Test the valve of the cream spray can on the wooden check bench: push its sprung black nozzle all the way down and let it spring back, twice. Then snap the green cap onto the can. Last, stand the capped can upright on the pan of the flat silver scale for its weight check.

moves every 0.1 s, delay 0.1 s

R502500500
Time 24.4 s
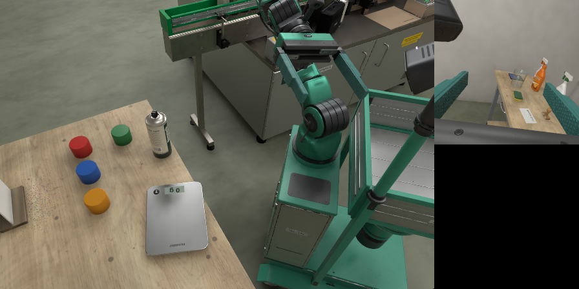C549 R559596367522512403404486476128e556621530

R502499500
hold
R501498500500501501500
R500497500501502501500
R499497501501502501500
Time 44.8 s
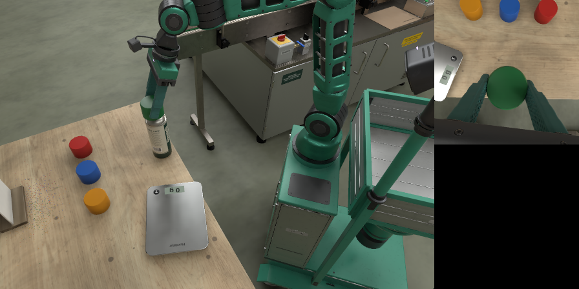C549 R452653419468594488463500593060e578572450

R502511500
R502506500500500501504
R502504500
R502506500500500500504
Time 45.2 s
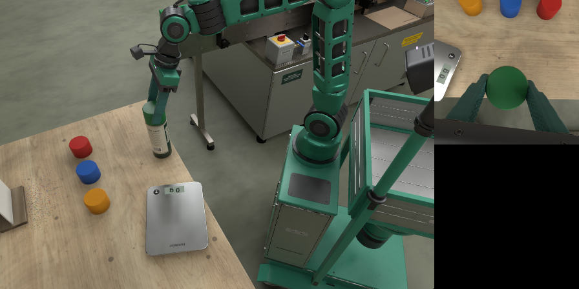C549 R452657419467594488463499593062e577572450

R502508500
R502510500
R502511500
R502512500
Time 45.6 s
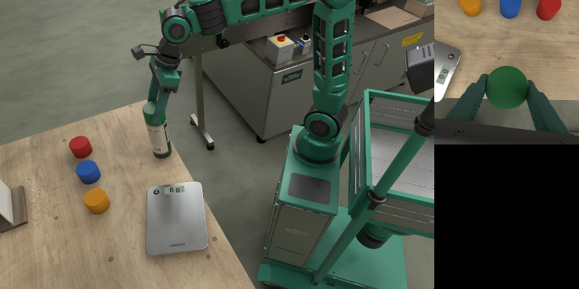C549 R452657419467593487463500593063e577572450

hold
R502510500
R502504500
R502500500
R502497500
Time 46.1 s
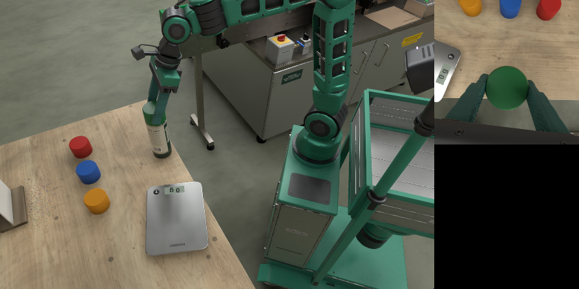C549 R452657419467594488463499593063e578572450

R502496500
hold
R502496500
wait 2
R502497500500500500525
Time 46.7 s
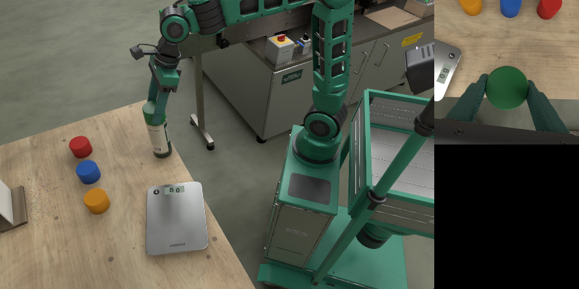C549 R452656419468594488463500593063e577572450

hold
hold
hold
hold
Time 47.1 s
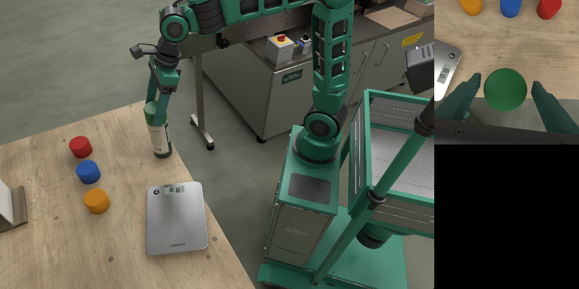C549 R452656419468594488463500593088e577572450

hold
R502502500
R501510500
R501520500
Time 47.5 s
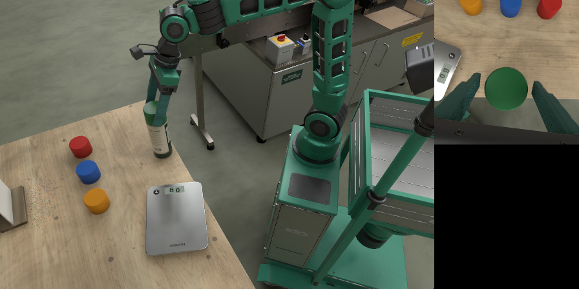C549 R452658419468594488463500593088e576572450

R501530499
R501532499
R500527499
R501519500
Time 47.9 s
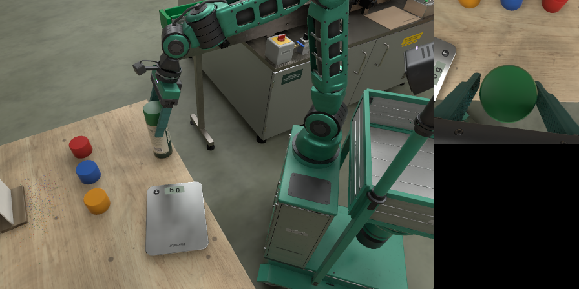C549 R452669418468594488463500593088e574573452

R501509499
hold
hold
hold
R502498500500500501471
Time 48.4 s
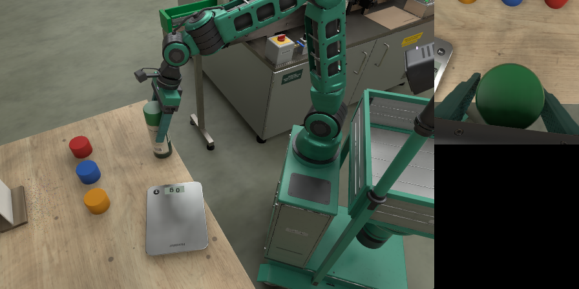C549 R452673418468594488463500593088e571573452

hold
hold
hold
hold
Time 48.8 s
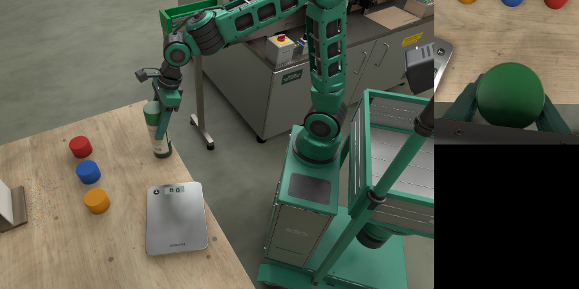C549 R452673418468594488463500593065e572573452

hold
R502496499
R503490495500500500492
R504483489500499500500
R506477481500497500500
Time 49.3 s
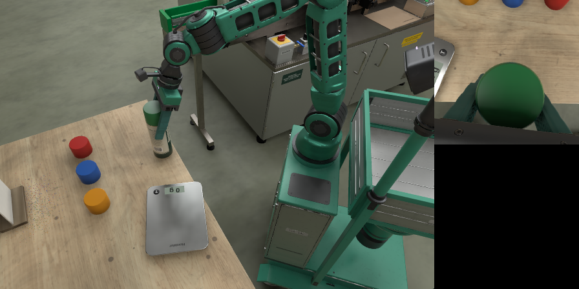C549 R453670416468594488463500593065e573573451

R509474473500496500500
R512476463500496500500
R513481454500495500500
R514488450499495501500
